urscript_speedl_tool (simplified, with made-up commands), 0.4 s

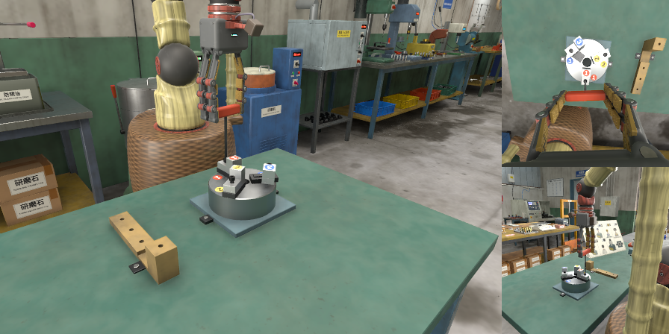R -53 173 688, -1 100 0, -66 -1 -75, 79. Camera 388, 1 41 91, 100 -2 0

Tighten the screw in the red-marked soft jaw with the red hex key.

speedl(in_tool([0.000, 0.000, -0.023, 0.02, 0.00, 0.03]), a=5)
rq_move(122)
